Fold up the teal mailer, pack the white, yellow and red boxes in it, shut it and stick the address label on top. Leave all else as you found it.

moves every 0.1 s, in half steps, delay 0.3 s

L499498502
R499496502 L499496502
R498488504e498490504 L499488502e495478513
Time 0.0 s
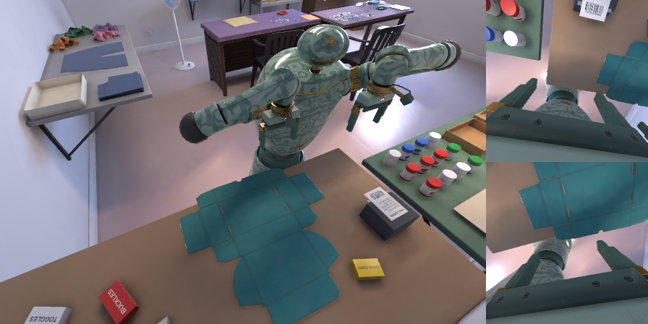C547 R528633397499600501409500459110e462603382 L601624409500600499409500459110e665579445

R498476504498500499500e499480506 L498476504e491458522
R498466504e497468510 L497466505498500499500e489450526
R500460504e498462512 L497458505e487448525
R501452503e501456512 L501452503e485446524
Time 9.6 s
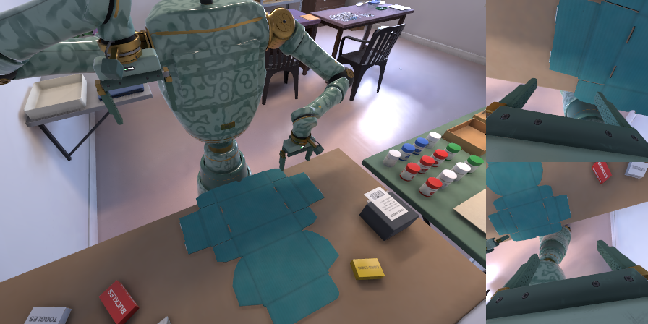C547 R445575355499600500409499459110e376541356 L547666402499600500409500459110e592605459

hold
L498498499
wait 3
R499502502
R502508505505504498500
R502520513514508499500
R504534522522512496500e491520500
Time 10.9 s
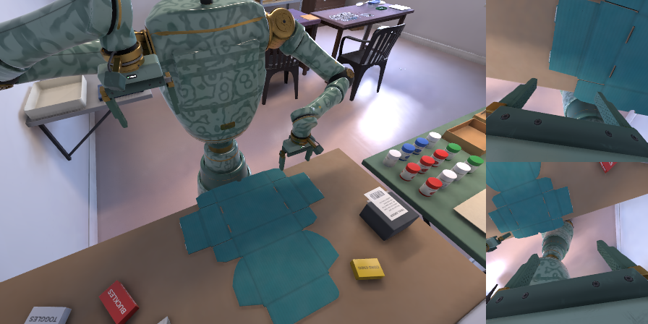C547 R446579357501600510407504464110e375544356 L546666402499600500409500459110e592605459

R526542579573558498500e469550515
R531530582584568504500e466550523
R537516576595576514500
R543502559602584522500
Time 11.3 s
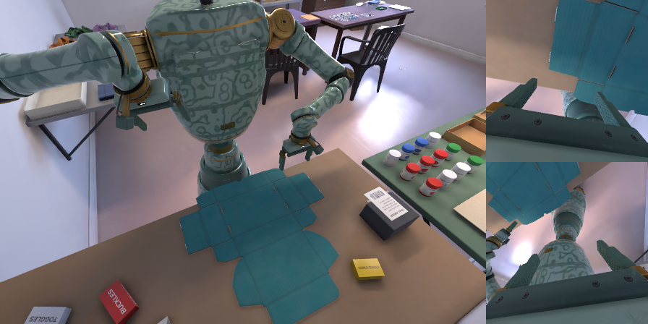C547 R449591370512589544402516494110e371553357 L546666402499600500409500459110e592605459

R548498534609590533500
R548500507615590543500
R542512481619588549500
R532532460620586554500
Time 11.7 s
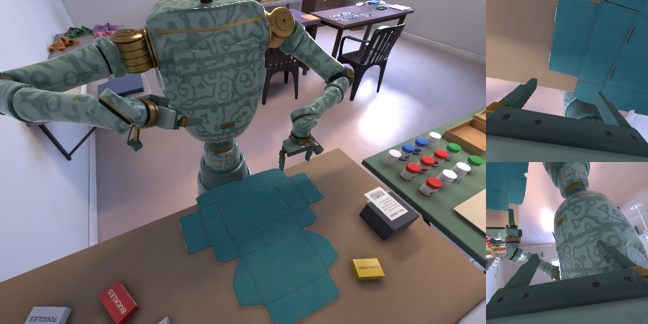C547 R457595385541550576415491552110e363563362 L546666402499600500409500459110e592605459

R516554448617582557500
R499576445614576558500
R484590453606570556500
R471596464597562551500 L499500502
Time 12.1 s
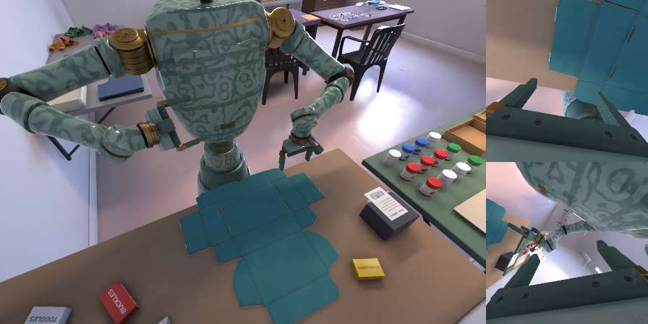C547 R466599383580509560471419551110e356570370 L546666402499600500409500459110e592605459

R460594477586554547500
R458586489572546540500
R462568498554536531500
R470550502538524522500
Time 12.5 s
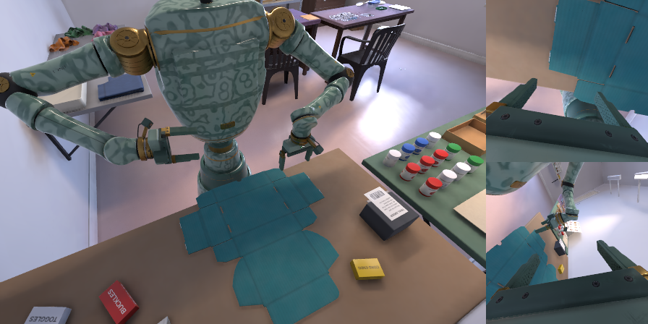C547 R463617373597514520519405477110e350570379 L546666402499600500409500459110e592605459

R483528502520514513500
R493512501508506506500
hold
hold
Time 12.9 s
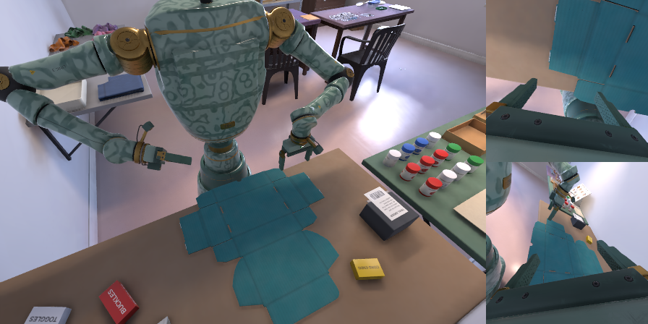C547 R455632373595532503526430434110e347568383 L546666402499600500409500459110e592605459

hold
R502500501500500500500
R502504496504502502500
R504512488510506507500
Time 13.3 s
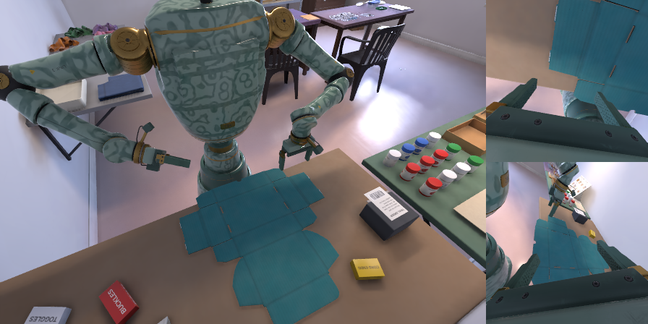C547 R454634373594535502526433431110e347568383 L546666402499600500409500459110e592605459

R506522480514512512500
R510530473521518516500
R511538467527524521500
R509544462532530526500
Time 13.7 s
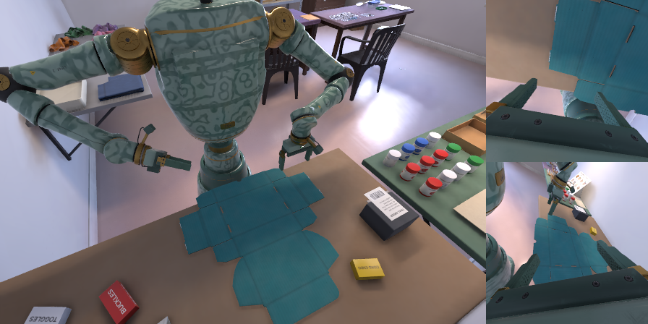C547 R455636371592538501526437427110e348568383 L546666402499600500409500459110e592605459

R507550461535536528500
R504554462541542529500
R502554462542548531500
R501554469544552532500
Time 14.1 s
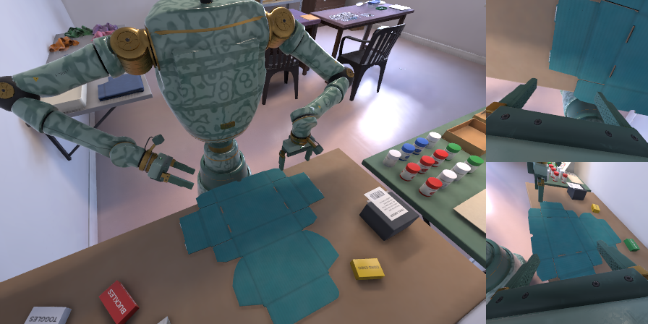C547 R457645364584553493519459411110e351572378 L546666402499600500409500459110e592605459

R497552476546556533500
R491548482545558535500
R489542490540560535500e538544475
R488534498538560536500e538546479
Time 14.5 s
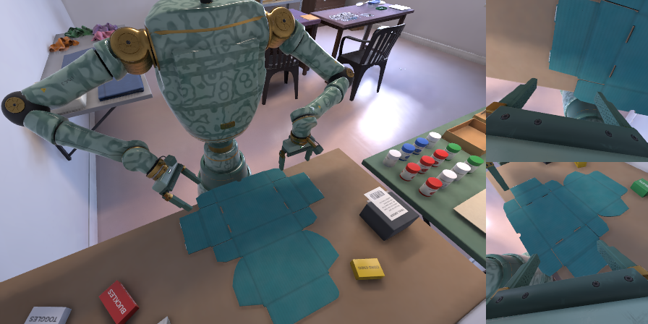C547 R457657356566574487490491401110e356580373 L546666402499600500409500459110e592605459

R486526504534558534500e539544482
R486518509529552531500e539540487
R486512513525548529500e538540488
R487506516521544529500e534536491
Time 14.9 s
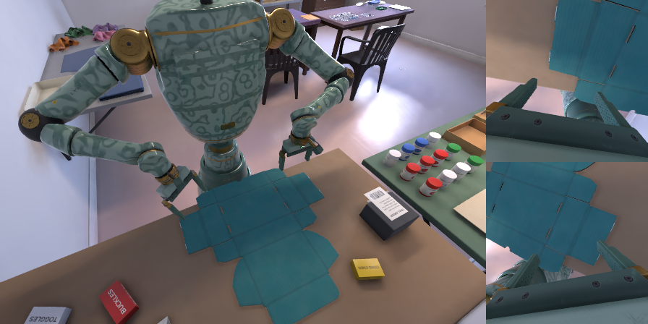C547 R455665355539591488447511416110e364589367 L546666402499600500409500459110e592605459

R490502515516538526500e535534494
R492498511511530522500e531528496
R493496510509524518500e526524498
R494494508506520514500e522520498
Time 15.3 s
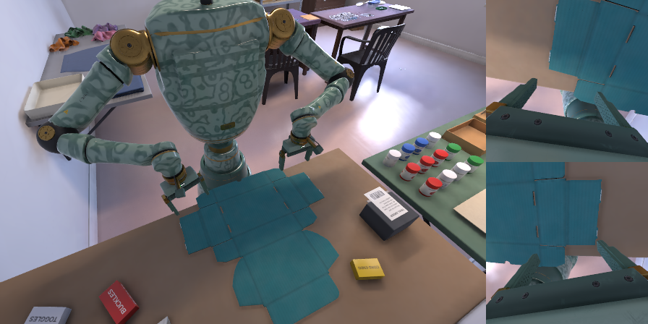C547 R453667357515599495420510441110e372597365 L546666402499600500409500459110e592605459

R495496504503514511500e516516499
R498496504503508508500
hold
R500500500500502500500
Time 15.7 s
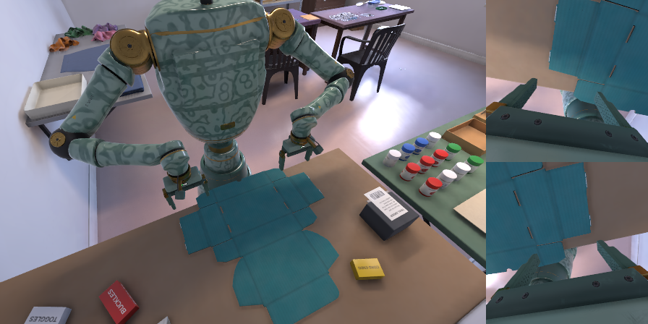C547 R451666359503600499410502457110e377602364 L546666402499600500409500459110e592605459

R500500500
R500500500500500500500
hold
R499500502500500500460 L500500500499502497460
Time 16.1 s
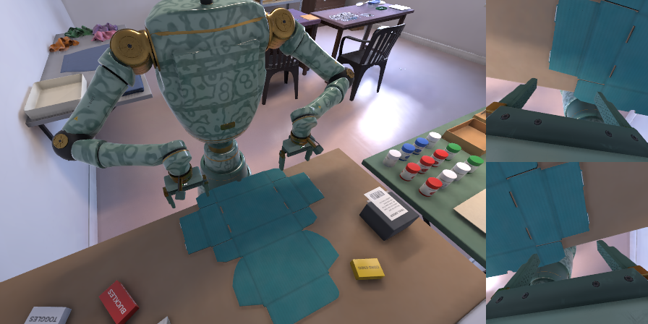C547 R451666359500600500409500460110e378603364 L546666402499600500409500459110e592605459

R499502502500500500460 L500500500499502497460
R499502502499500502460 L500498500500500500460
R499502502499500502460 L502498501500500500460
R500500500500500500460 L502500501500500500460
R499500502500500500470 L500500500500500500469
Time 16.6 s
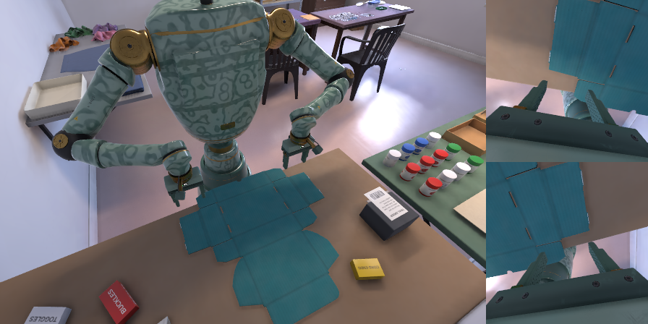C547 R451666359500600500409500460070e378603364 L546666402501600500408500460070e592605458

hold
hold
R500498500
hold
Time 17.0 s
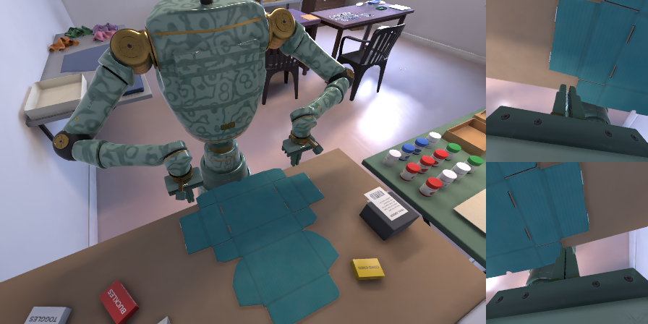C547 R451666359499600500409499460000e379603364 L546666402500600500408500460000e592605458

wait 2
R494522511500498500500 L489518508
R489546521 L478540516500498500500
R489558521 L478552516
R493556514 L485550510
R496546507 L494542503
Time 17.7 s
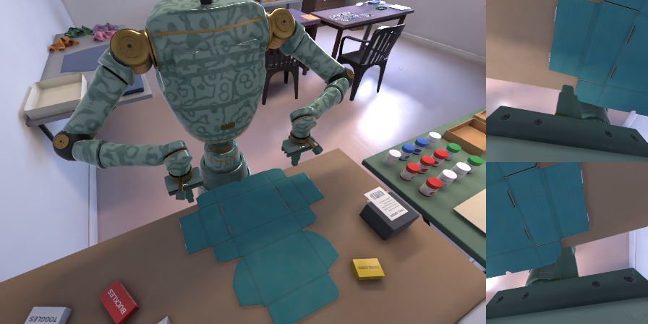C547 R451668360499600500409499459000e378604365 L546668402500600500408500460000e592606459

R499532502 L497532501
R500524500 L499524502
R500518500 L499518502
hold
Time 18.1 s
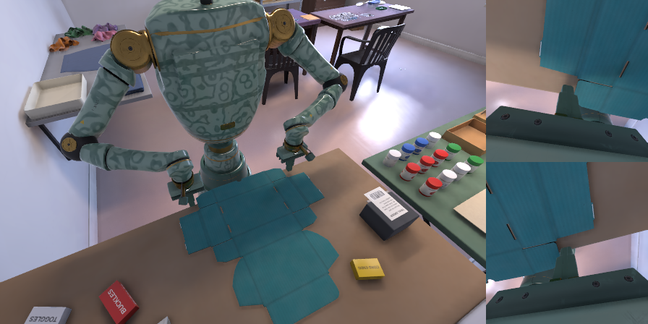C547 R449680364499600500409499459000e378609369 L542678404500600500409500459000e588611460

hold
hold
R500506500
R500508500
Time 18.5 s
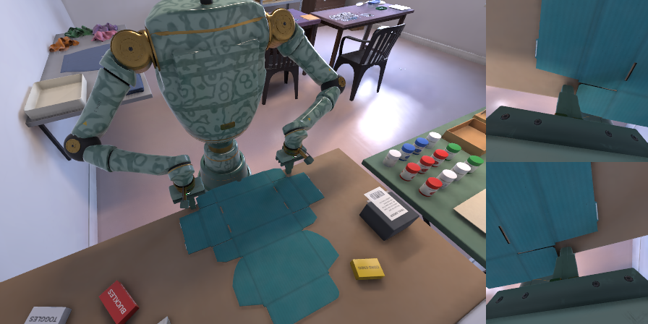C547 R449683364499600500409499458000e379610370 L542682404500600500409500459000e587612460

R500510500
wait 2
R507506504 L494502494
R514502507 L489500492
R519500510 L487500491
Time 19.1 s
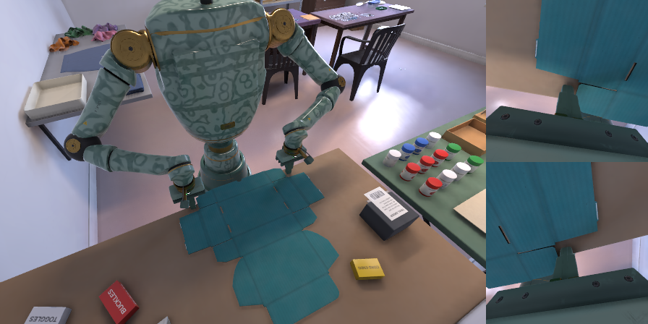C547 R449683364499600500409499458000e379610370 L542682404500600500409500459000e587612460

R517498507501500498500
R511484506 L496500498
R509466505
R518450509
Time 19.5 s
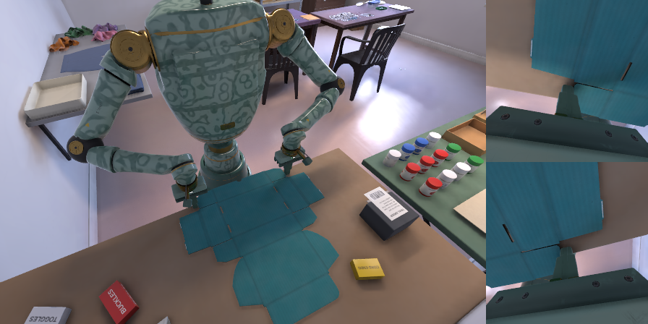C547 R451683365499600500409499458000e380611370 L541682403500600500409500459000e586613459

R527444512
R538450518
R547462522
R559484529
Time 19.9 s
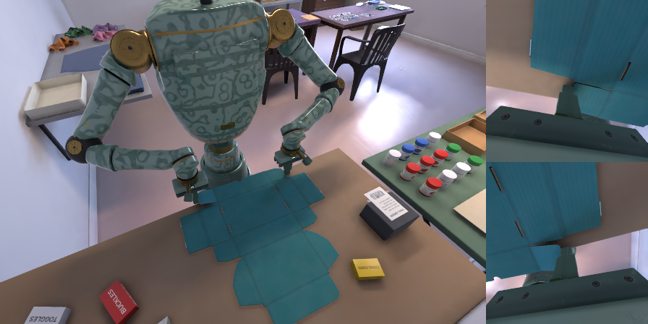C547 R453676366499600499409498458000e381610368 L541682403501600500409501459000e586613459

R566506533
R562516528
R554520526
R549530523501500498500e547532518
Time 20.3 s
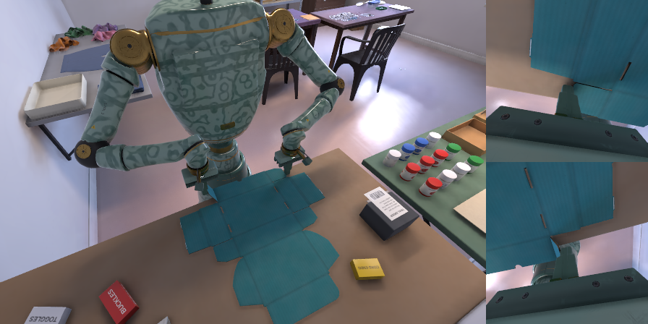C547 R463670371499600500409499458000e389611364 L541682403501600500409501459000e586613459

R542540520
R529548513
R519548508
R509530505 L492500498
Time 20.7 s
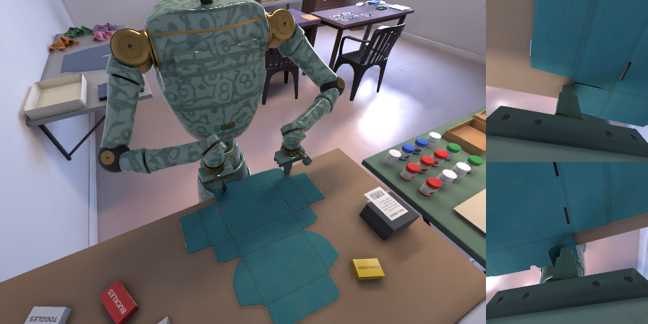C547 R475675376499600500409499458000e402617365 L541682403501600500409501459000e586613459

R503514504 L488498496
L488484493
L483466493
L474450489
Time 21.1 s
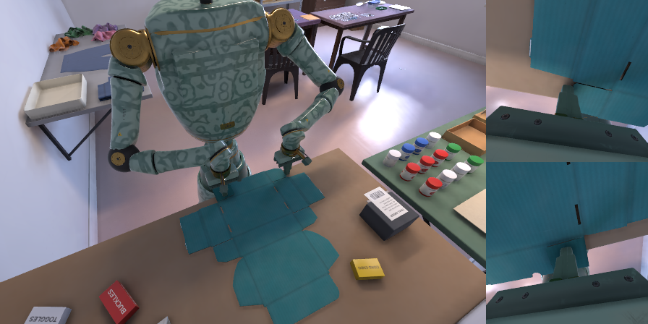C547 R478681377499600499409499458000e406621369 L540682403502600500409501459000e586613459

L465444484
L455450478
L447464472
L440488468
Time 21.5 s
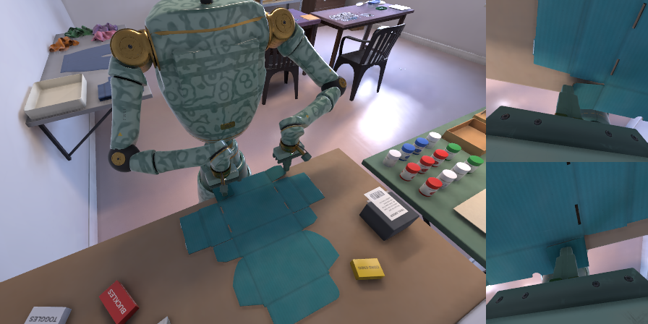C547 R478681377499600499409499458000e406621369 L539674402502600501409502459000e586612456

L443508470
L466504482
L489500494497500501500
hold
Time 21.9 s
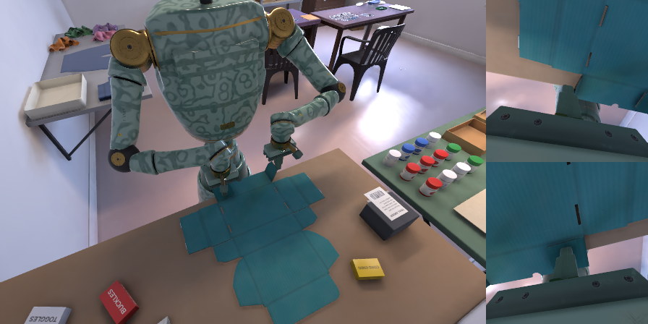C547 R478681377500600499409499458000e406621369 L528668397501600501409501459000e583612446

hold
hold
hold
hold
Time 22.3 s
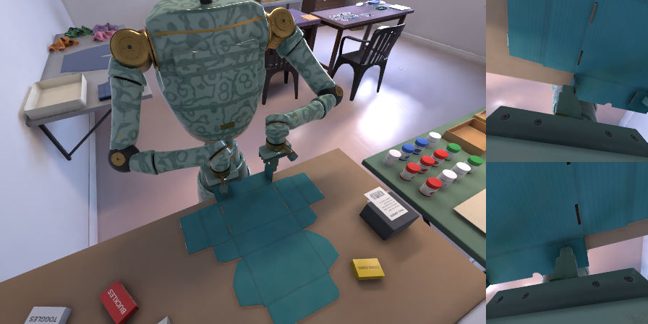C547 R478681377500600499409499458000e406621369 L525668396501600500409501459000e580614443

L503500499
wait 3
L479510489
L458522478
L452532475
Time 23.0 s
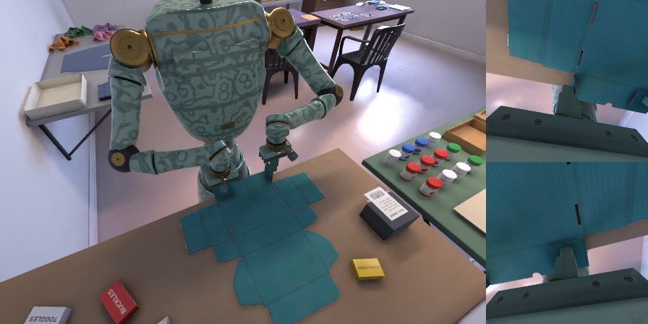C547 R478681377500600499409499458000e406621369 L525668396501600500409500459000e581614444

L461540479
L471548487
L481550492
L490532497
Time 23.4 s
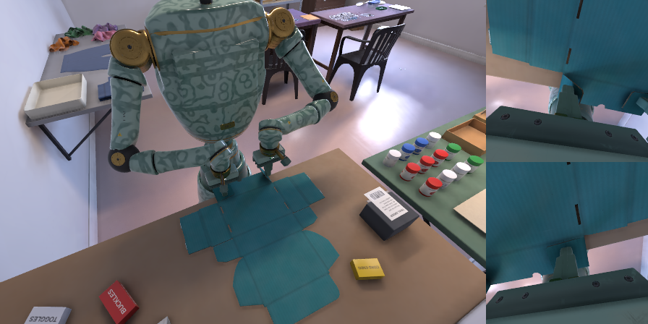C547 R478681377500600499409499458000e406621369 L518672393501600500409501459000e574617439

hold
hold
hold
hold
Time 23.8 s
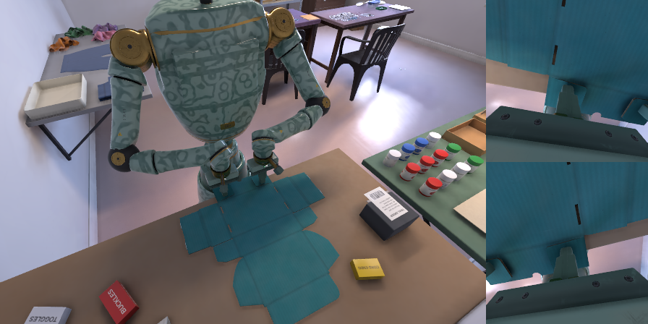C547 R478681377499600499409499458000e406621369 L514680391501600499409501459000e569621438

R501506503 L499508502
R492472498 L509474505
R477432492 L523434512
R456408481 L543408521
R442414469 L560414523e560452518
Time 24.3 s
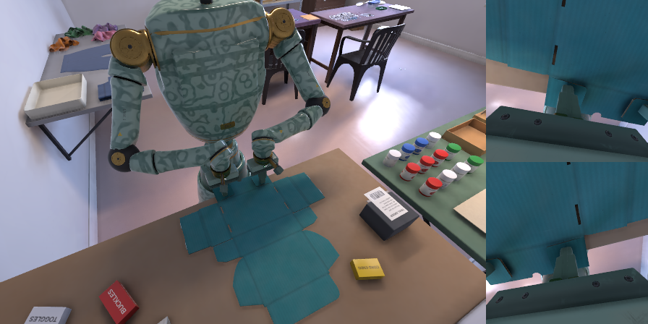C547 R478681377499600499409499458000e406621369 L514680391501600499409501459000e569621438

R457448444 L570448496e546464520
R480480417 L576482463
R491496405 L578498446
R494500404 L577502444
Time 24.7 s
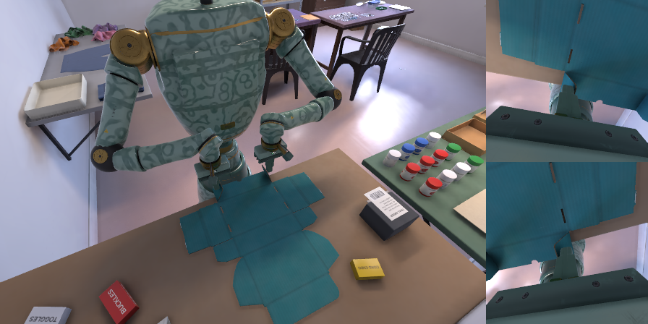C547 R470665373500600500409500458000e398613362 L522664394500600499409500459000e579613440

R498504406498500499500 L575504444
R501508408 L570508444
R503514409 L567514441
R506518408 L567520438500500500500
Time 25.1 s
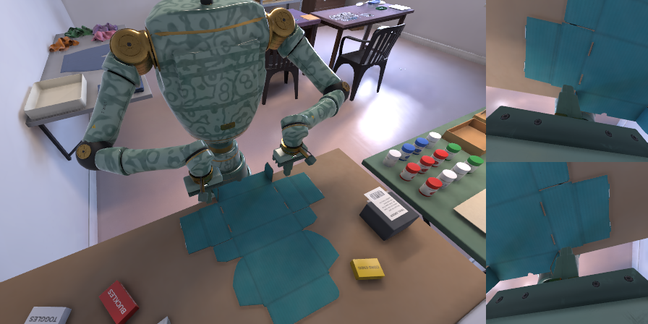C547 R467663354499600501409500458000e394608359 L538662384500600500409500459000e584609441

R509524410 L563526436
R511528415 L557528439
R510524429 L548524448
R509518448 L535520464
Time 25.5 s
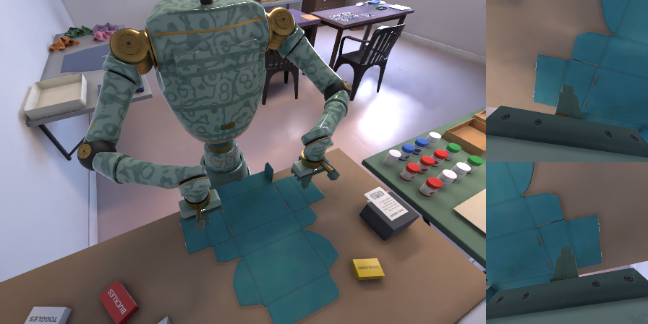C547 R468667335499600501409500458000e398607357 L553665371500600500409500459000e583607437

R503510472 L519510481
L506502494
hold
hold
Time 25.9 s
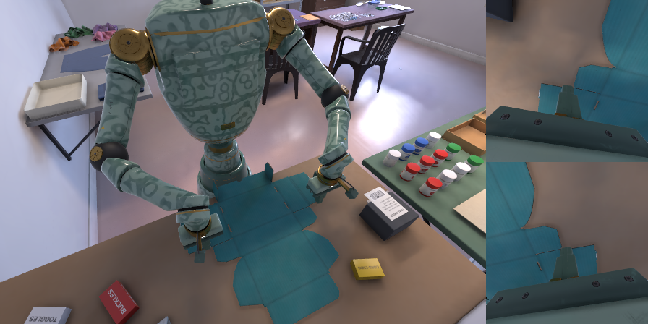C547 R470672320499600501409500458000e407607355 L563671359500600501409500459000e579607430

hold
hold
hold
L497500501
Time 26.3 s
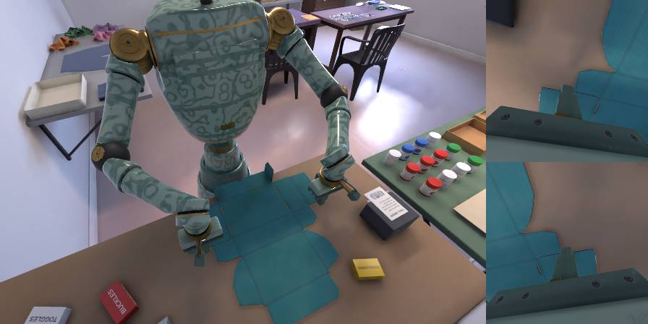C547 R470672318499600500409499458000e408607355 L564671359501600500409501459000e578608430

hold
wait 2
R498512499 L497512501
R497526501 L497526501
R497534501 L497534501
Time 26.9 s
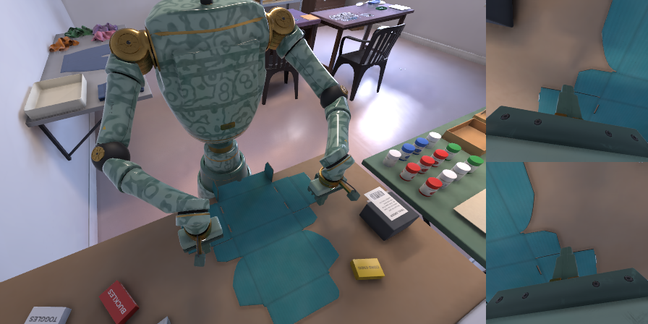C547 R470672318499600500409499458000e408607355 L563671359501600500409501459000e578608430

R497534501 L498532499
R500532500 L497530501
R500528500 L499528502
R499522502 L499524502
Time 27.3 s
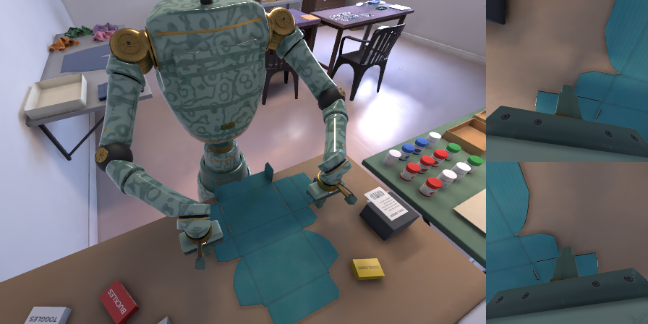C547 R469678318499600500409499458000e409609356 L563677358501600500409501459000e576609430

R499516502 L500518500
R500510500
hold
hold
